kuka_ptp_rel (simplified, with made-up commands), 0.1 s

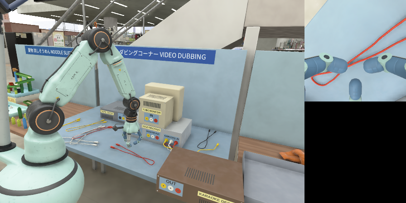R joints 25 27 125 7 22 -48, 343 -170 78, 0 0 -100, 96 29 0, 25, tips 0 -20 133, 18 10 133, -18 11 132. Torso joints 295. Base. Camera -439 -662 622, 86 41 -29, 44 -90 4

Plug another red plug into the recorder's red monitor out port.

PTP_REL {A1 -1.92, A2 -0.32, A3 0.63, A4 -0.69, A5 -0.43, A6 -5.18}
GRIP(25.8)
